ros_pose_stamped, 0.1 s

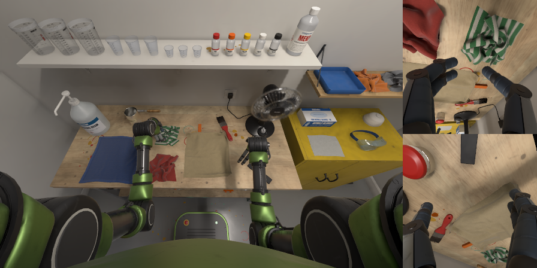R 483 -264 1022, 5 9 -99, -82 57 1, 126, tips 0 -74 146, 12 72 147, -12 73 147. L 587 235 1052, 16 -16 -97, 97 18 13, 40, tips 0 29 145, 12 -28 146, -12 -28 146. Base. Head 0 58. Camera 102 0 1836, 53 0 -85, 0 -100 0
right_pose: {position: {x: 0.4826, y: -0.2643, z: 1.0225}, orientation: {x: -0.463, y: 0.885, z: 0.027, w: 0.043}}
right_gripper: {position: 0.1261}
right_thumb: {thumb_x: 0.0000, thumb_y: -0.0737, thumb_z: 0.1458}
right_index: {index_x: 0.0115, index_y: 0.0722, index_z: 0.1470}
right_middle: {middle_x: -0.0115, middle_y: 0.0727, middle_z: 0.1474}
left_pose: {position: {x: 0.5869, y: 0.2348, z: 1.0520}, orientation: {x: 0.640, y: 0.759, z: -0.011, w: 0.116}}
left_gripper: {position: 0.0405}
left_thumb: {thumb_x: 0.0000, thumb_y: 0.0294, thumb_z: 0.1454}
left_index: {index_x: 0.0115, index_y: -0.0282, index_z: 0.1465}
left_middle: {middle_x: -0.0115, middle_y: -0.0281, middle_z: 0.1462}
base: {forward: 0.0000, left: 0.0000, turn_left: 0.000}
head: {pan: 0.001, tilt: 1.013}

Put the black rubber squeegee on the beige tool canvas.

right_gripper: {position: 0.1253}
right_thumb: {thumb_x: 0.0000, thumb_y: -0.0701, thumb_z: 0.1456}
right_index: {index_x: 0.0115, index_y: 0.0687, index_z: 0.1468}
right_middle: {middle_x: -0.0115, middle_y: 0.0701, middle_z: 0.1472}
left_pose: {position: {x: 0.5869, y: 0.2348, z: 1.0520}, orientation: {x: 0.641, y: 0.759, z: -0.011, w: 0.115}}
left_gripper: {position: 0.0404}
left_thumb: {thumb_x: 0.0000, thumb_y: 0.0295, thumb_z: 0.1456}
left_index: {index_x: 0.0115, index_y: -0.0288, index_z: 0.1467}
left_middle: {middle_x: -0.0115, middle_y: -0.0282, middle_z: 0.1462}
base: {forward: 0.0002, left: 0.0000, turn_left: 0.000}
